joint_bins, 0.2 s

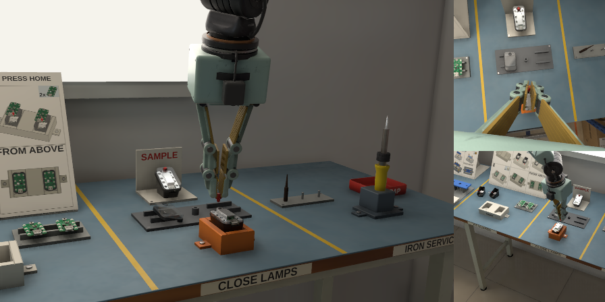R joints 47 46 101 17 23 -48, 647 -602 98, 22 -6 -97, -25 -97 1, 7. Torso joints 148. Camera -155 -198 350, 87 -45 -21, -46 -89 4

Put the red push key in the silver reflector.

129 127 132 130 125 124 10 128
